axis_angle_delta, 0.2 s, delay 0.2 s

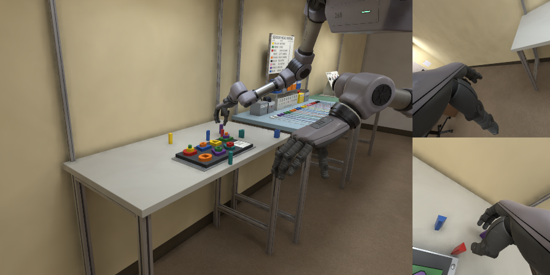R 323 -578 941, 1 -5 -100, 34 -94 5, 41, tips 15 19 124, 23 75 126, 5 75 125, -11 40 66, -27 38 59. L 493 357 1074, 12 3 -99, -98 18 -11, 96, tips 15 12 123, 26 -105 124, 5 -106 125, -16 -106 122, -40 -102 103. Base. Camera 885 846 1340, -30 -90 -31, -95 31 2

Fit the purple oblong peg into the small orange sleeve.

right position: -2.6 -6.4 0.0; rotation: -0.05 -0.04 -1.00 15.7; gripper: 4.1; thumb: 0.0 0.0 0.0; index: 0.0 0.0 0.0; middle: 0.0 0.0 0.0; ring: 0.0 0.0 0.0; little: 0.0 0.0 0.0
left position: 0.0 0.0 0.0
base: 0.0 0.0 0.0
